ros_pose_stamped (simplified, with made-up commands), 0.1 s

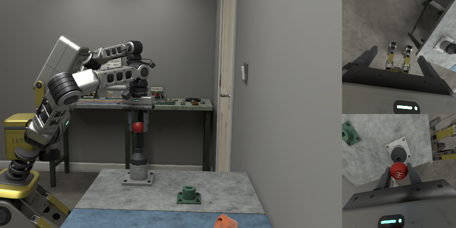R 408 -249 1003, 0 0 -100, -94 33 0, 43. L 402 89 1088, 0 0 -100, 0 -100 0, 110. Base. Camera 360 -1569 1294, 12 98 -18, 99 -12 1
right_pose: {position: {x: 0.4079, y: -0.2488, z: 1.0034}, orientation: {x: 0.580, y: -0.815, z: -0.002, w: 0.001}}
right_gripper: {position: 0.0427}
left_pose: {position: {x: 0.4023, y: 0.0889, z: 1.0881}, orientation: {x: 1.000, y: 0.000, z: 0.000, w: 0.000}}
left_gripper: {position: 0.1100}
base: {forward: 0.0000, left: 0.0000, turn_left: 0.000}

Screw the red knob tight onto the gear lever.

right_pose: {position: {x: 0.4079, y: -0.2489, z: 1.0034}, orientation: {x: 0.449, y: -0.894, z: -0.002, w: 0.001}}
right_gripper: {position: 0.0547}
left_pose: {position: {x: 0.4023, y: 0.0888, z: 1.0882}, orientation: {x: 1.000, y: 0.000, z: 0.000, w: 0.000}}
base: {forward: -0.0002, left: 0.0000, turn_left: 0.000}
